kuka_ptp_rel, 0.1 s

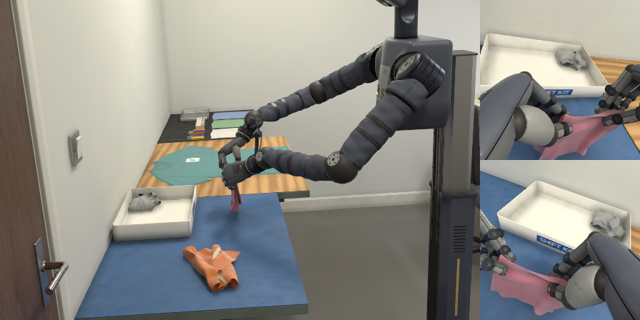R joints 54 47 -71 81 71 -34 34, 627 -203 149, -4 43 -90, 100 8 0, 1, tips 16 35 125, 21 52 126, 5 50 125, -13 47 122, -28 49 109. L joints 42 11 -63 73 22 -29 87, 618 -119 153, 7 -79 -62, -100 -9 0, 0, tips 15 -35 126, 20 -51 126, 4 -50 127, -12 -47 121, -27 -49 109. Torso joints 822. Base. Camera 556 1844 748, 2 -97 -26, -100 0 -6

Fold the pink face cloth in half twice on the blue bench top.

R: PTP_REL {A1 -0.01, A2 0.02, A3 0.01, A4 0.00, A5 0.05, A6 0.02, A7 -0.04}
R: GRIP(0.0)
L: GRIP(0.0)
